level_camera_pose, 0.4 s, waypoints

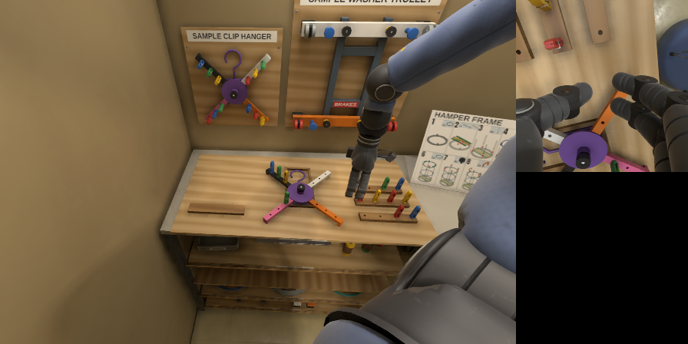R 320 587 561, 1 100 -9, -34 -8 -94, 20, tips 0 -22 177, 15 20 178, -15 21 178. Base. Head -32 41. Camera 1545, 0 67 74, 100 0 0
R580647390501600491466492406020t500500500i500500500m500500500 B500500500 E500500

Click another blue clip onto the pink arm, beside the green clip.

R620647385499600497444497418021
